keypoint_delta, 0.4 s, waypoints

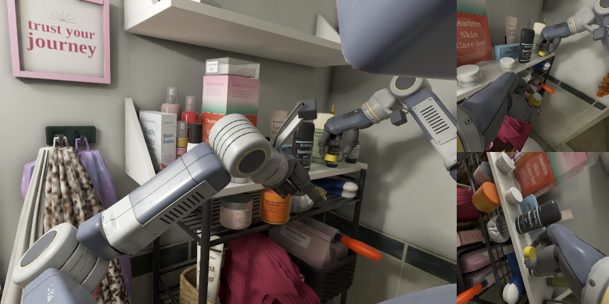R 286 131 732, -3 93 37, -96 -14 26, 14, tips 15 26 124, 15 67 125, 7 45 63, -11 43 57, -22 42 52. L 180 171 507, 75 65 10, 3 12 -99, 15, tips 15 -27 124, 15 -68 125, 6 -45 62, -10 -43 56, -22 -42 50. Camera 1681, 1 19 98, 100 -6 0

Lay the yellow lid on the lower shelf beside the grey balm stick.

R462501560491498502519501499t501511497i501490498m500500500r500500499l500500499 L499500500500498514501501486t501481495i502517495m500500500r500500500l500500500
